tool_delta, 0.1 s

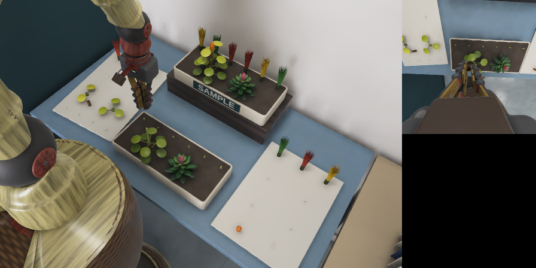R -142 807 683, 0 100 1, 86 0 -51, 9. Base. Camera 1053, 3 82 58, 100 -3 0

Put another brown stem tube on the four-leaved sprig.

R467522498499499507491 B500500500
